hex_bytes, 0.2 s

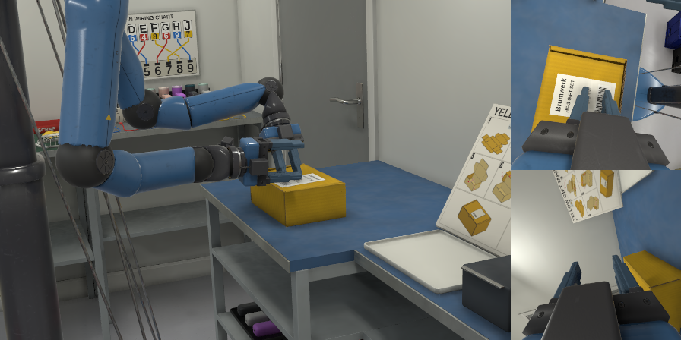R 68 356 1561, 95 8 31, -11 99 8, 60. L 62 433 1741, 19 85 -49, -94 1 -34, 28. Base. Camera 534, -1 23 97, 100 6 0

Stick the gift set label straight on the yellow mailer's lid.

8008008008008008005C5800800800800800800B3B800800800
